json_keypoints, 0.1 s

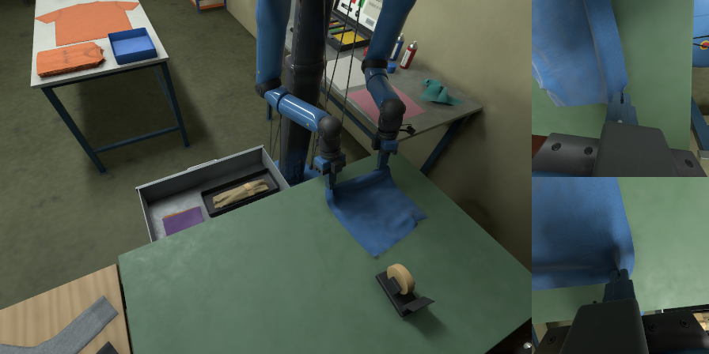R 418 -107 226, 30 7 -95, 16 -99 -2, 2. L 391 120 226, 28 2 -96, -92 29 -26, 2. Base. Camera 914 -516 1007, -59 20 -78, 30 95 2
{"right": {"points": [382.7, -115.6, 339.9, 416.5, -96.3, 225.8, 420.1, -118.2, 225.3]}, "left": {"points": [357.6, 117.7, 341.2, 380.5, 123.4, 223.1, 401.1, 117.0, 228.8]}, "base": [0.0, 0.0, 0.000]}

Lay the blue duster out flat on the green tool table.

{"right": {"points": [370.1, -116.1, 326.5, 395.0, -97.9, 209.8, 398.7, -122.7, 209.4]}, "left": {"points": [344.2, 115.3, 326.9, 357.7, 120.6, 207.2, 380.3, 112.9, 211.8]}, "base": [0.1, 0.0, 0.000]}
